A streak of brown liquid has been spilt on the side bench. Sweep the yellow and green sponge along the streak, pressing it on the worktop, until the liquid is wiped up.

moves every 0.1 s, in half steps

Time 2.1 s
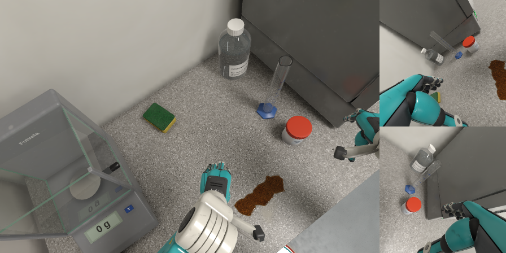C566 R562611289499600500520501598064t510492581i514569582m503570583r492570580l481569568e604586245 L502618269500600500481500402063t510508581i514431582m503430583r492430580l481431568e471615220

R503500495 L501498496
R502506498 L502504498
R502520498e496514501 L502520498e504528509
R502536498e498528500 L502536498e508554517
R504546497e500538500 L504544497e510564518
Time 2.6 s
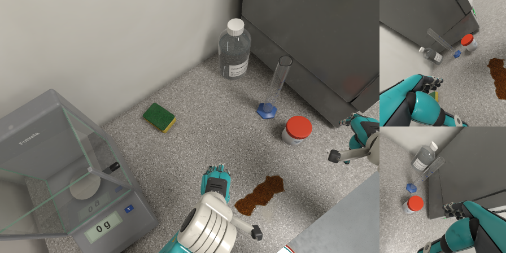C566 R562616290500600499519501598064t510492581i514569582m503570583r492570580l481569568e605588245 L502624269500600500481500402063t510508581i514431582m503430583r492430580l481431568e472622222

R503544495e500540502 L504546497e509562514
R503538495e498536500 L501538496e507554513
R501524496e496528499 L501524494e503536514
R501506496 Le502516510
hold
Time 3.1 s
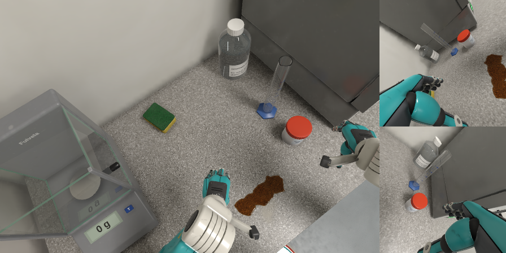C566 R562623290500600499520501598064t510492581i514569582m503570583r492570580l481569568e605596244 L502631269500600500481500402063t510508581i514431582m503430583r492430580l481431568e473633225

hold
hold
L502498498
hold
Lt510494502i500496498m500498500
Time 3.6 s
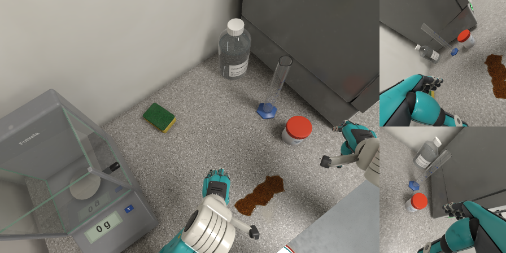C566 R562623290500600499520501598064t510492581i514569582m503570583r492570580l481569568e605595245 L502631269500600500481500402063t510508581i514430582m503430583r492430580l481431568e473633225

Lt530477499i501488494m500491498r500496499l500499499
Lt539457488i503482489m500483495r499489496l498497498
Lt528443474i503479484m500476490r497479488l495493495
Lt503444469m500478487l493487489
Lt489462477i501492492m500488491l494491492
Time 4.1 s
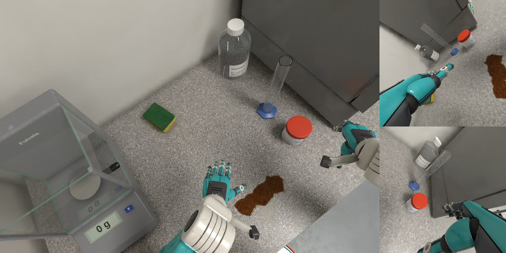C566 R562623290500600499520501598064t510492581i514569582m503570583r492570580l481569568e605595245 L502631269500600500481500402027t550443555i517410569m503403572r489410570l476423561e473633225

Lt486481489i501496496m500494494r499494494l497495495
Li501497497m500497497r499495495l499499498
Lt495497499l499500500
L504500497i500500499
L504500501500500498500t498499500i500500499l499498497
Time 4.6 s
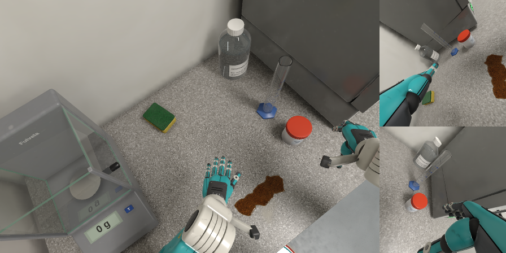C566 R562623289500600499520501598064t510492581i514569582m503570583r492570580l481569568e605596245 L502631269500600500481500402019t538432549i517407566m502399567r488404564l474421559e473633225

L506500507499498496500i500499498
L509502513501496494500e504500509
L511504516500496492500l500501500e504504511
L515506522500496490500e505500513
L516506527500494490500l500498498e506496517
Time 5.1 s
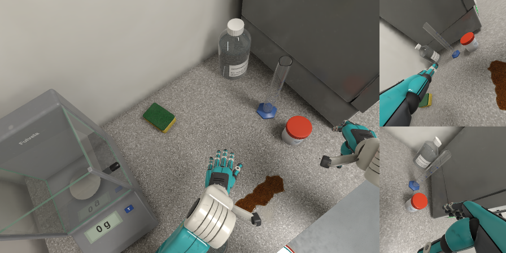C566 R562623290500600499520501598064t510492581i514569582m503570583r492570580l481569568e605596245 L505632275507600499484500401019t537431549i518406564m502399567r488404564l474422560e474633227

L519508531500492490500e506496519
L519512535498490490500e506494519
L520514539498488488500l500500499e506494519
L519516541500488488500l500500499e508492521
L517518543500486490500e509490523
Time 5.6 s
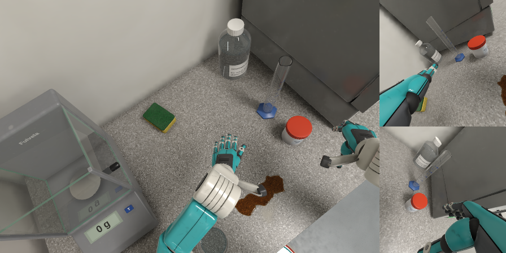C566 R562623290500600499520501598064t510492581i514569582m503570583r492570580l481569568e605595245 L510636285517598499494500400019t537431549i518406564m502399567r488404564l474420557e475632232

L515522544500484492500l500499499e509490523
L513526544501482494500e508492521
L509528545501482496500e511488524
L503530546502480500500e511484524
L495532544502480502500e508484519
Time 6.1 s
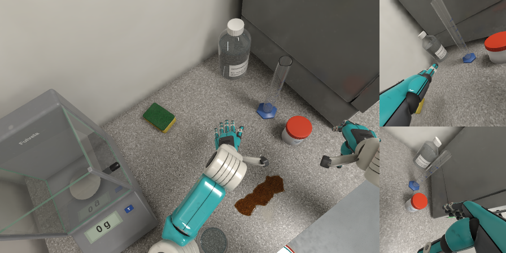C566 R562623290500600499520501598064t510492581i514569582m503570583r492570580l481569568e605595244 L512643299521598503511501401019t537431549i518406564m502399567r488404564l474419556e477628237

L488532541505480503500e508486517
L480532541506478507500e507486515
L471532539508478509500e507484515
L464530534508478511500e507484513
L457526529509480513500e504484507
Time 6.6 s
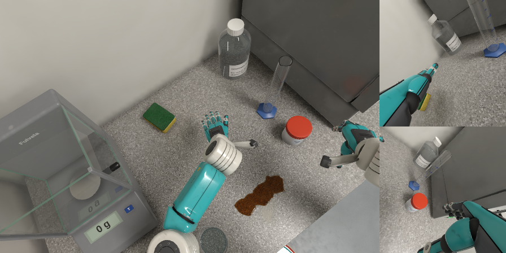C566 R562623290500600499520501598064t510492581i514569582m503570583r492570580l481569568e605595244 L504651310513598512530508405019t537431549i518406564m502399567r488404564l474419556e478623240

L450524525509482513500e504484509
L443520522511482512500e504486507
L440516516511482514500e501484504
L439512510509484514500e501482504
L438508507509486514500e501488504
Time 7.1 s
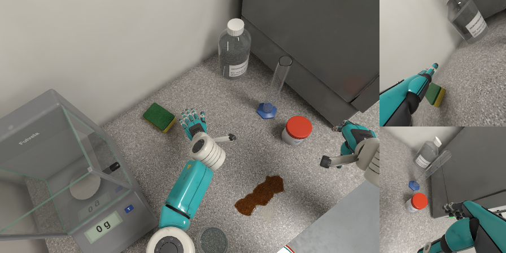C566 R562623290500600499519501598064t510492581i514569582m503570583r492570580l481569568e605595244 L488656316499598522543520412019t537431549i518406564m502399567r488404564l474419556e478619240

L442504504509488514500e501488504
L445502501509490513500e501490504
Re496502501 L449500498506490511500e502490502
L454500495506492511500e500492502
Re496500499 L462498493506494509500e502492502
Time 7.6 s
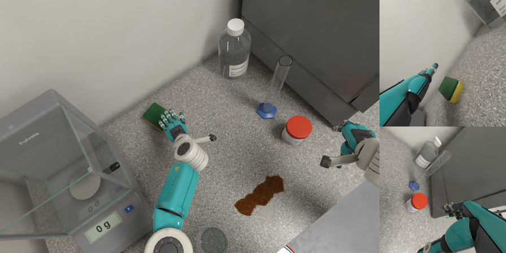C566 R562623290500600499519501598064t510492581i514569582m503570583r492570580l481569568e605595244 L473656317487595528547531418019t537431549i518406564m502399567r488404564l474419556e478616239

L468496494504494507500e503494504
L476496495503496505500e505496503
L485496495501498504500
L493498495
hold
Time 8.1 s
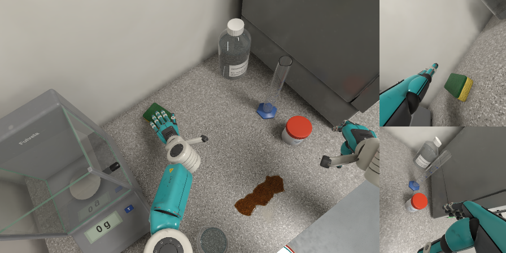C566 R562623290500600499520501598064t510492581i514569582m503570583r492570580l481569568e605595244 L468656316483594529548534419019t537431549i518406564m502399567r488404564l474419556e477615239

hold
hold
hold
L503496493
L504494491
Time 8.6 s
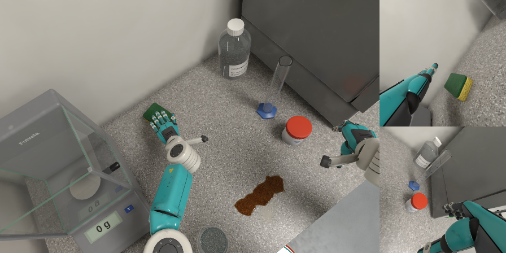C566 R562623290500600499520501598064t510492581i514569582m503570583r492570580l481569568e605595244 L468656316483594529548534419019t537431549i518406564m502399567r488404564l474419556e477615239

hold
hold
hold
L498508502
L493528514
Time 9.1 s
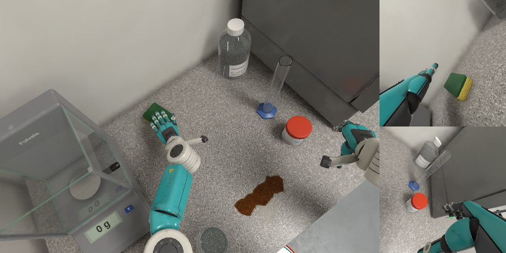C566 R562623289500600499520501598064t510492581i514569582m503570583r492570580l481569568e605595244 L468657317483594529548534419019t537431549i518406564m502399567r488404564l474419556e477615239

L485544526502498502500
L482554534
L484552530
L491544518
L497540505
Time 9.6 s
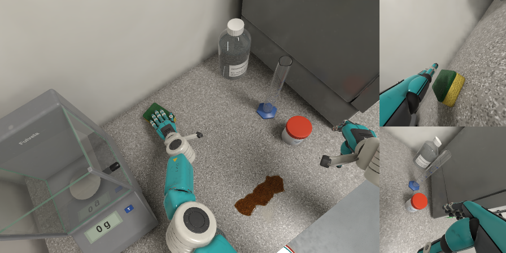C566 R562623290500600499519501598064t510492581i514569582m503570583r492570580l481569568e605595244 L464671325482594530549535420019t537431549i518406564m502399567r488404564l474419556e486622250

L502538498
L508530488500500500500
L523514475498500498500
L535502462495500497500
L540496457493500497500
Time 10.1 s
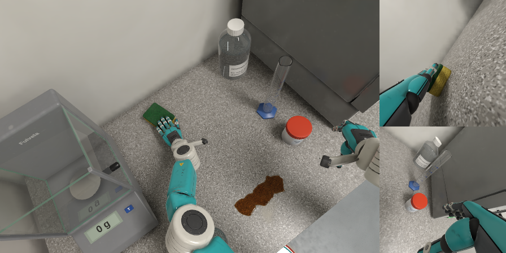C566 R562623290500600499520501598064t510492581i514569582m503570583r492570580l481569568e605595244 L468676320483595527549532419019t537431549i518406564m502399567r488404564l474419556e485624248

L541496459493500497500
L541496459493500495500
L541496461495500495500
L541498461495500497500
L541498461493500497500
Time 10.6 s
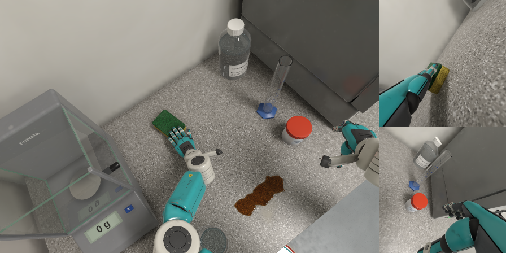C566 R562623290500600499520501598064t510492581i514569582m503570583r492570580l481569568e605595244 L478676311486596523550526418020t537431549i518406564m502397566r488404564l474419556e479621242

L541498459493500495500
L541496459493500495500m501503503r501501501
L539496461493500495500r501502502
L538494464493500495500m501504505
L536494466493500497500m500503504
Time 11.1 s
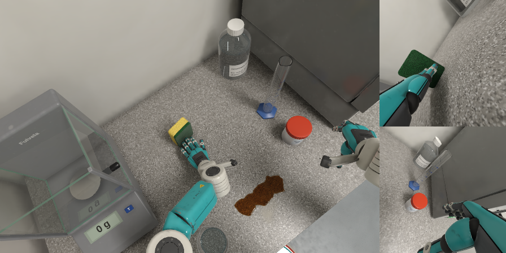C566 R562623290500600499520501598064t510492581i514569582m503570583r492570580l481569568e605595244 L488675301490598517551520416019t537431549i518406564m503400568r489405565l474419556e477621238

L529496472495500497500m500500501r500499499
Lm500499499
L505498493
hold
Lm499500500
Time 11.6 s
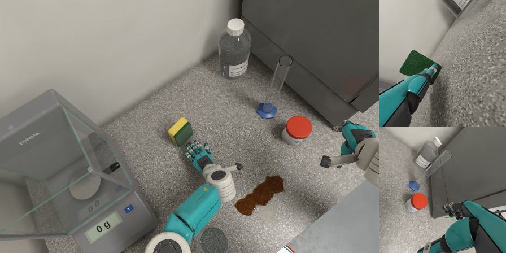C566 R562623290500600499520501598064t510492581i514569582m503570583r492570580l481569568e605595244 L491675298491598515551518416018t537431549i518406564m503400570r489404564l474419556e476620237

Lm499500500
hold
L502496498501504504500
L502490500499514515500
L502486500499522525500
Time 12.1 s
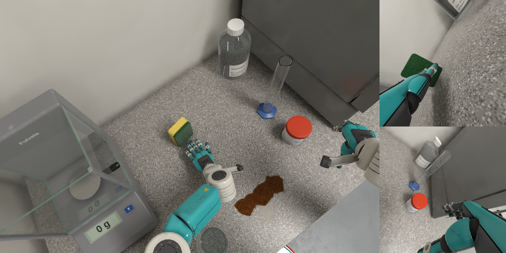C566 R562623290500600499520501598064t510492581i514569582m503570583r492570580l481569568e605595244 L491674299485598515544520413018t537431549i518406564m502401570r489404564l474419556e476620237

L504484499500526529500
L502482500500526529500
L500484502498526529500
L500484502498526529500
L500484502500526529500
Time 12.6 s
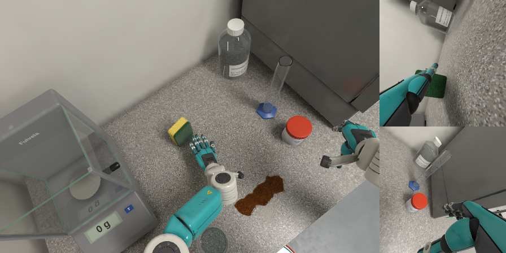C566 R562623290500600499520501598064t510492581i514569582m503570583r492570580l481569568e605595244 L490670300465591520516527405018t537431549i518406564m502401570r489404564l474419556e476620236

L498486502500526529500
L499486504500526529500
L497486507498526529500
L497486507498526529500
L497486507500526529500
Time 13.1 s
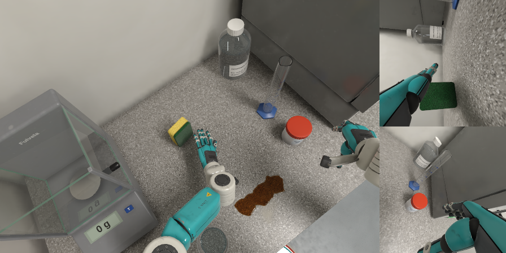C566 R562623290500600499520501598064t510492581i514569582m503570583r492570580l481569568e605595244 L489666302448580530486526405018t537431549i518406564m502401570r489404564l474419556e475620235

L495486507500526529500
L493486507498526529500
L493486507498526529500
L494486509500526529500
L494486511500526529500
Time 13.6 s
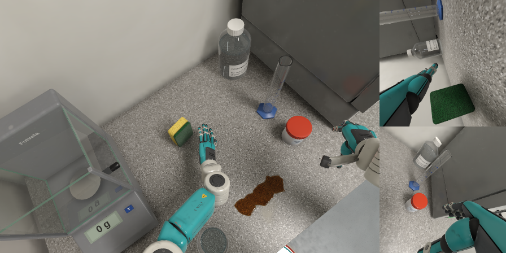C566 R562623290500600499520501598064t510492581i514569582m503570583r492570580l481569568e605595244 L486663306437565543458518411018t537431549i518406564m502401570r489404564l474419556e474620233

L492486512499526527500
L492486512497526527500
L490488512498526529500
L491488514500526529500
L492488512499522525500
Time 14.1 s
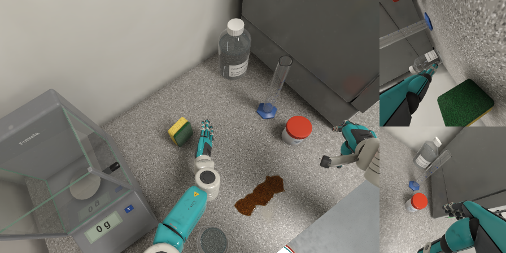C566 R562623290500600499520501598064t510492581i514569582m503570583r492570580l481569568e605595244 L484659310435549557435503424018t537431549i518406564m502401570r489404564l474419556e474620232

L497492505499514515500
hold
hold
hold
Lt505503501m501500500
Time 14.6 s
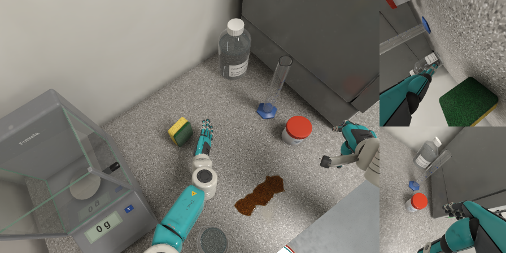C566 R562623290500600499520501598064t510492581i514569582m503570583r492570580l481569568e605595244 L483659311435547560432500427018t537432549i518406564m502401570r489404564l474419556e474619232

Lt518519508i499502502m500502500r500501501
Lt518542520i497505505m500504501r501503503l501500500
Lt500562525i497506505m500509502r502505503l503499499
Lt469571518i497505504m500509499r503505502l505498498
Lt458557504m500504497l505499499
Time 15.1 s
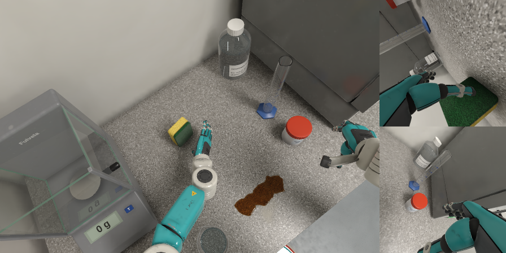C566 R562623290500600499520501598064t510492581i514569582m503570583r492570580l481569568e605595244 L483659311435547560432500427063t546490576i514412569m503410573r491409567l477418555e474620232

Lm500502498r501503501l503499499
Lt483516492
Lt493506495m500501500
L500498498t496501499i500505504m500506504r500505504l501503504
L493504506t498497503r500505504
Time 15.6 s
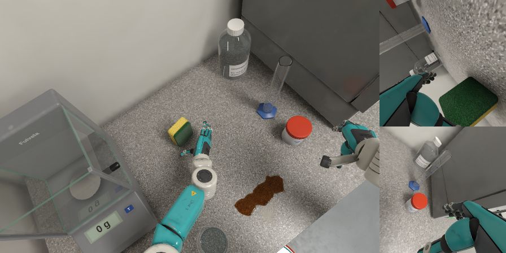C566 R562623290500600499520501598064t510492581i514569582m503570583r492570580l481569568e605595244 L483659311435547560432500427063t511524571i513415572m503415573r492414570l480418556e474620232

L482512514502498500500t499496503i500505504m500505504r500505504l501504504
L477516519i500505503m500505503r500505504l501504504
L476516521500496500500t500498501i500505503m500505503r500505503l501504504
L476514521t500498501i500504503r500504503
L479514519t500497502
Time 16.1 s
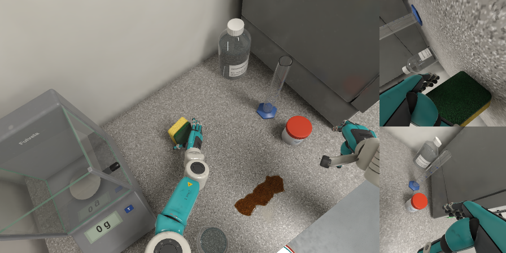C566 R562623290500600499519501598064t510492581i514569582m503570583r492570580l481569568e605595244 L476664317434547558434500425063t510520574i513422577m503422578r492421575l481424562e476620237

L487508509500498500500t500497502
Lt499497502
Li500502501
Lt500491504i500507503m500504501
Lt500500501i501500500m500499500
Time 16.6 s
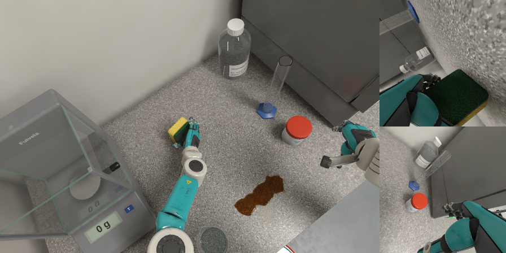C566 R562623289500600499520501598064t510492581i514569582m503570583r492570580l481569568e605595244 L475665318433547558435500424063t510513578i513426579m503424578r492422576l481424562e477621238

Lm500499500
hold
L502496498t500502499i500498499
hold
L502498498
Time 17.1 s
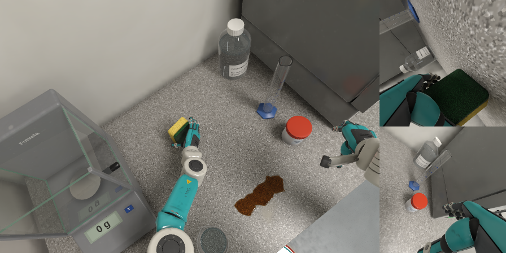C566 R562623290500600499520501598064t510492581i514569582m503570583r492570580l481569568e605595244 L475664318433547558435500424063t510516577i514422577m503422578r492422576l481424562e477621238

L502498498
hold
hold
Lt500492504i500510506m500511505r500512504l500509506
Lt500488505i500512506m500512505r500513504l500510507
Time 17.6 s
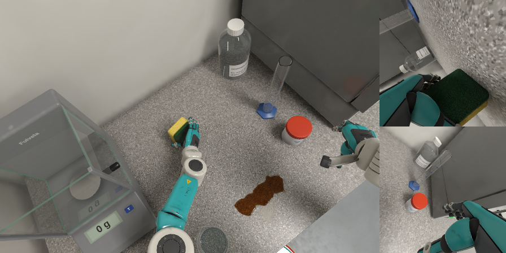C566 R562623290500600499520501598064t510492581i514569582m503570583r492570580l481569568e605595244 L475665318433547558435500424063t510513579i514426580m503427581r492427578l481428565e477621238

Li500514504m500512503r500512504l500510506
Lt500486502i500513502m500511501r500509501l501508504
Li500505500m500505500r500506501l501506503
Lt500492500i500504500m500505500r500505500
Lt500498501i500505500m500505500r500508500l500506502
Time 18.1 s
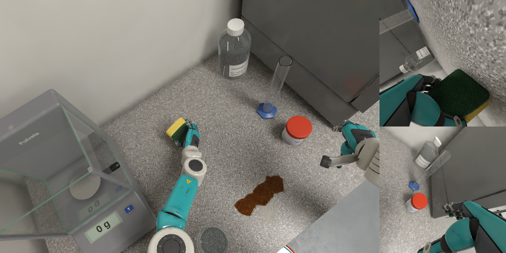C566 R562623290500600499520501598064t510492581i514569582m503570583r492570580l481569568e605595244 L475665318433547558435500424054t510503582i514438583m503438583r492438580l482438571e477621238

Lt500492502i500509500m500507500r500510500l500509501
Lt500483502i500512499m500508499
Lt500479501i500512499m500507499
L505488493496500499500t500480500m500506499r500505500l500503500
L510472488488502492500t500482499i500509499m500506499r500505500l501504501
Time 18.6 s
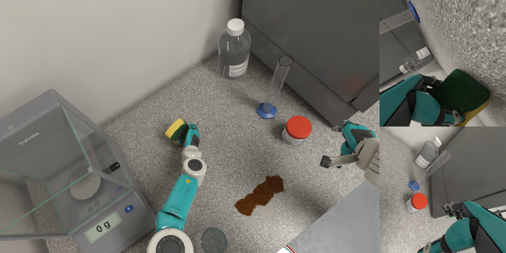C566 R562623290500600499520501598064t510492581i514569582m503570583r492570580l481569568e605595244 L475663318434549557435499424040t511496583i514447582m503445582r491446581l481445572e477621238

L522464477481506486500m500505500r500505500
L539472461473506479500t499489499i500506499r500505500l501504500e487484478
L553484448471506477500t499494499i500504500r500505500l500504500e487496476
L556492446469508478500t498496499i500503500m500502500e490500480
L556492446469508478500t498496500i500502500r500505499l500503500
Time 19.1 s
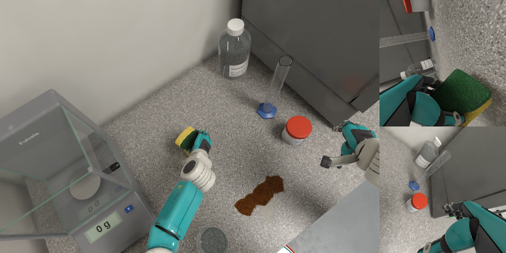C566 R562623289500600499520501598064t510492581i514569582m503570583r492570580l481569568e605595244 L487659307448573545429494429041t512499582i514448583m503447582r491449581l481449572e473618231

L554494444469508476500t498496500l501503500
L552496445469506476500t498496500i500501500
L550498443469506478500
L544498446469506478500t499495500
L536500454469506478500m500501500
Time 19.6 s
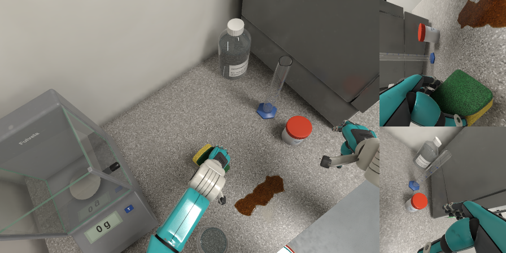C566 R562623289500600499520501598064t510492581i514569582m503570583r492570580l481569568e605595244 L499659293468592524424490436045t512502582i514447583m503447582r491450580l481450572e472618227

L530502459469506478500i500501500
L528504459469506478500
L528504458469506476500t498496500
L526504458469506476500
L526504458469506478500
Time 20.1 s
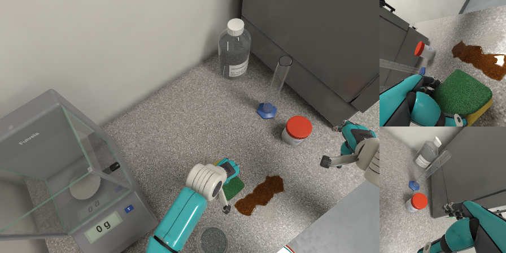C566 R562623290500600499520501598064t510492581i514569582m503570583r492570580l481569568e605595244 L507660282489599498418489444045t512502582i514446583m502447583r491450580l481450572e472618227

L526506456469506478500
L524508456469506478500
L524508456469506478500
L524508458471506477500
L524510458471506477500
